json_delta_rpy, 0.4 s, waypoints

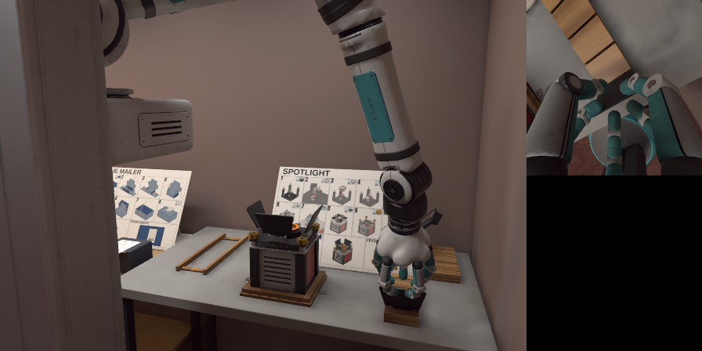R 450 -422 893, 37 0 -93, -93 0 -37, 34, tips 0 -26 147, 24 -8 146, 14 20 146, -15 20 146, -24 -7 147. Base. Camera -399 -443 1262, 92 36 -17, 36 -93 -1

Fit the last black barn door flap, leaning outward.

{"arm": {"position": {"x": 5.3, "y": 0.0, "z": -13.2}, "rotation": {"roll": -0.1, "pitch": -0.1, "yaw": 0.0}, "index": {"index_x": -0.1, "index_y": 0.0, "index_z": 0.0}, "middle": {"middle_x": 0.1, "middle_y": 0.3, "middle_z": 0.1}, "ring": {"ring_x": -0.8, "ring_y": 0.1, "ring_z": 0.1}, "little": {"little_x": 0.1, "little_y": 0.8, "little_z": 0.0}}, "base": {"forward": -0.2, "left": 0.2, "turn_left": 0.0}}
